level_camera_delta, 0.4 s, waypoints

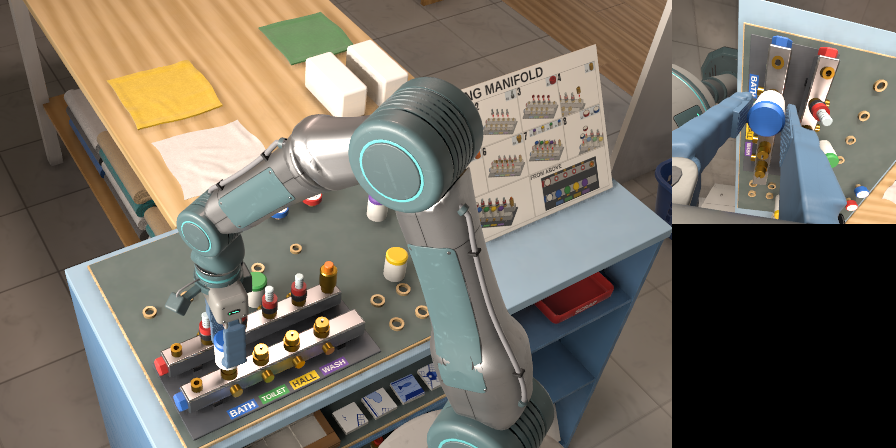R -119 1046 800, 0 100 -1, -43 1 90, 39. Base. Camera 1172, 4 70 71, 100 -5 0

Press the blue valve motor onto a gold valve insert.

R500507500500500500496 B500500500
